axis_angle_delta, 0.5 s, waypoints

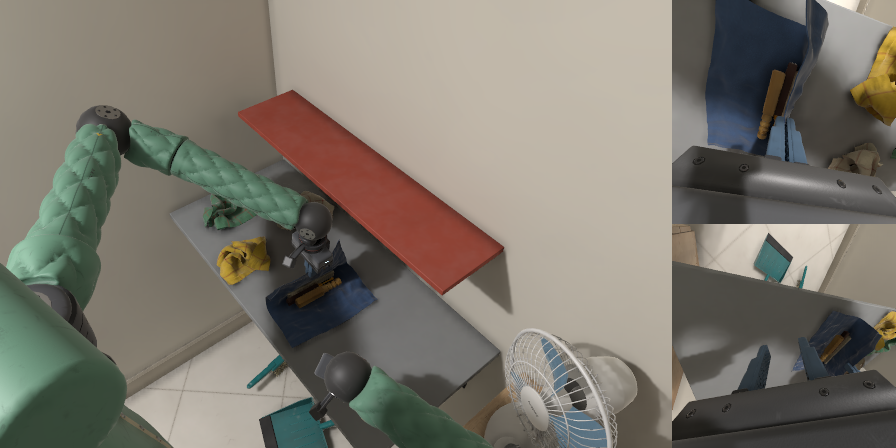R 528 113 115, 22 43 -87, -54 80 26, 40. L 640 406 96, 0 11 -99, -6 99 11, 2. Base. Camera 208 -330 1164, 39 57 -72, 82 -57 0

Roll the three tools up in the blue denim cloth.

right position: 0.0 0.0 0.0
left position: 0.1 -2.3 -1.7; rotation: 1.00 0.05 -0.02 16.5; gripper: 0.0
base: 0.0 0.0 0.0
